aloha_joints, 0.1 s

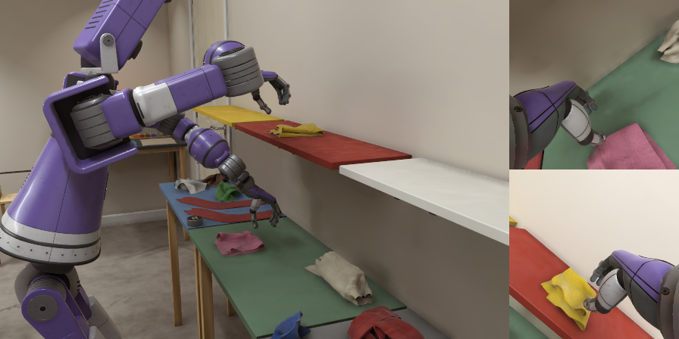R joints 126 13 -88 103 45 -86 81, 540 85 472, 46 0 -89, 88 15 45, 36, tips 15 21 124, 21 72 125, 4 72 125, -13 73 121. L joints 95 45 -113 92 35 -43 79, 545 200 69, -1 1 -100, -100 3 1, 47, tips 15 -16 125, 21 -78 125, 4 -78 126, -13 -78 121. Torso joints 492. Base. Camera 17 -1287 605, 31 93 -22, 95 -32 -2
[1.652, 0.783, -1.966, 1.612, 0.603, -0.752, 1.381, 0.48, 0.015, -0.016, 0.125, 0.021, -0.078, 0.125, 0.004, -0.078, 0.126, -0.013, -0.078, 0.121, 2.193, 0.225, -1.535, 1.790, 0.779, -1.496, 1.420, 0.37, 0.015, 0.021, 0.124, 0.021, 0.072, 0.125, 0.004, 0.072, 0.125, -0.013, 0.073, 0.121, 0.492, 0.000, 0.000, 0.000]

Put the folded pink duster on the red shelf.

[1.650, 0.801, -1.966, 1.640, 0.597, -0.756, 1.390, 0.48, 0.015, -0.016, 0.125, 0.021, -0.078, 0.126, 0.004, -0.078, 0.126, -0.013, -0.078, 0.121, 2.201, 0.253, -1.531, 1.938, 0.780, -1.573, 1.486, 0.37, 0.015, 0.021, 0.124, 0.021, 0.072, 0.125, 0.004, 0.072, 0.125, -0.013, 0.073, 0.121, 0.492, 0.000, 0.000, 0.000]
